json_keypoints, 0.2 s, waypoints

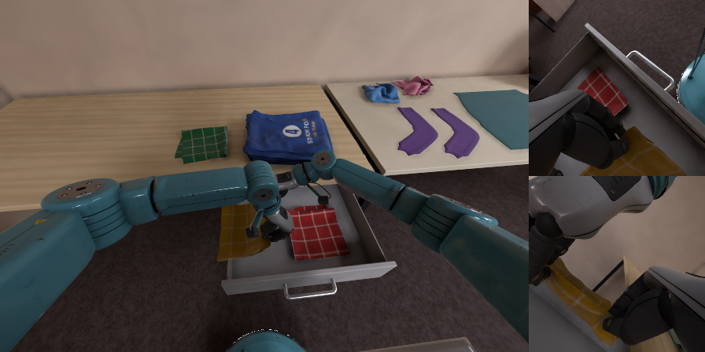R 513 -40 799, 0 41 -91, 0 91 41, 0, tips 16 40 123, 17 56 125, 5 55 125. L 398 -40 799, 0 41 -91, 0 91 41, 0, tips 16 -44 122, 21 -58 125, 4 -58 124. Base. Head -6 49. Camera 158 -8 1330, 66 -7 -75, -10 -99 0
{"right": {"points": [512.1, -88.8, 908.9, 512.7, -48.7, 795.3, 512.7, -30.5, 803.5], "thumb": [16.0, 40.3, 123.2], "index": [17.3, 55.9, 125.0], "middle": [4.7, 54.5, 124.5]}, "left": {"points": [398.1, -88.8, 908.8, 397.6, -30.9, 803.2, 397.7, -49.2, 795.0], "thumb": [16.0, -43.6, 121.6], "index": [21.5, -57.9, 124.7], "middle": [4.0, -58.0, 124.4]}, "base": [0.0, 0.0, 0.000], "head": [-0.100, 0.849]}

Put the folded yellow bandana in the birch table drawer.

{"right": {"points": [513.0, -94.9, 905.3, 513.6, -54.9, 791.8, 513.6, -36.6, 800.0], "thumb": [18.4, 62.9, 112.8], "index": [19.5, 38.2, 117.3], "middle": [4.9, 47.6, 121.2]}, "left": {"points": [397.9, -95.3, 905.2, 397.5, -37.4, 799.7, 397.5, -55.7, 791.5], "thumb": [18.1, -61.8, 112.8], "index": [20.1, -41.9, 117.7], "middle": [4.4, -51.1, 121.0]}}
